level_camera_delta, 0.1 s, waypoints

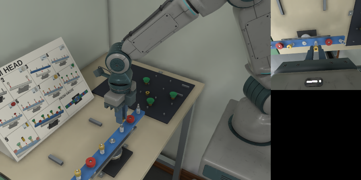R -34 585 620, 1 100 -1, 51 0 86, 16. Base. Camera 738, 1 60 80, 100 -2 0

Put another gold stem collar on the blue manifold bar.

R500504500500500500484 B500500500
